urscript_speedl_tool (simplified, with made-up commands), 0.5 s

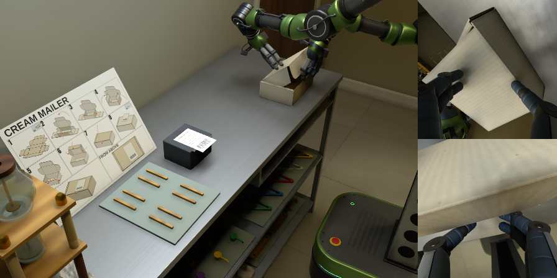R 386 803 1518, -15 98 11, 68 2 73, 36, tips 0 -27 146, 12 26 147, -12 26 147. L 259 780 1552, 60 71 -36, -6 49 87, 80, tips 0 49 146, 12 -48 146, -12 -48 147. Base. Camera 891, 0 59 80, 100 0 0

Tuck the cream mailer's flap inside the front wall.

right: speedl(in_tool([-0.002, 0.001, 0.000, 0.04, 0.16, 0.00]), a=5)
right: rq_move(181)
right: set_thumb([0.000, 0.000, 0.000])
right: set_index([0.000, 0.000, 0.000])
right: set_middle([0.000, 0.000, 0.000])
left: speedl(in_tool([-0.002, -0.003, 0.017, -0.35, 0.35, 0.01]), a=5)
left: rq_move(107)
left: set_thumb([0.000, -0.013, 0.000])
left: set_index([0.000, 0.010, 0.001])
left: set_middle([0.000, 0.009, -0.001])
set_base([0.000, 0.000, 0.000])
